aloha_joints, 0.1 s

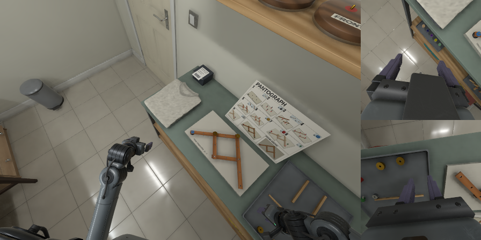R joints 25 90 -78 130 -45 -31 150, 186 -395 101, 0 0 -100, 55 83 0, 34. L joints -27 -2 4 132 -5 -78 1, 369 260 158, 47 2 -88, 1 -100 -2, 94. Torso joints 568. Base. Camera 220 14 860, 42 10 -90, 23 -97 0
[-0.466, -0.029, 0.067, 2.312, -0.092, -1.355, 0.024, 1.00, 0.435, 1.573, -1.353, 2.262, -0.782, -0.534, 2.624, 0.37, 0.568, 0.000, 0.000, 0.000]

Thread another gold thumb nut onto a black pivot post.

[-0.466, -0.026, 0.066, 2.312, -0.091, -1.355, 0.026, 1.00, 0.340, 1.670, -1.439, 2.291, -0.558, -0.541, 2.510, 0.37, 0.568, 0.000, 0.000, 0.000]
